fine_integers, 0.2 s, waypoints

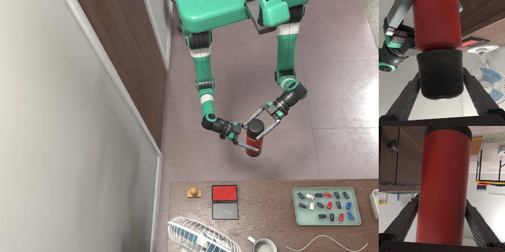R 389 -54 0, 54 79 -30, -82 57 1, 74. L 386 -86 128, 31 -88 -36, 94 34 0, 71. Base. Camera 926 -340 1293, -48 0 -88, 24 96 -13
38947,-5412,35,-8912,17192,6684,7387,38597,-8580,12798,11659,16567,-8030,7132,0,0,0

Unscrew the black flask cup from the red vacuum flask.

39191,-6098,435,-5483,18054,4068,6383,39158,-8215,13030,8122,17865,-5678,6165,4,11,0
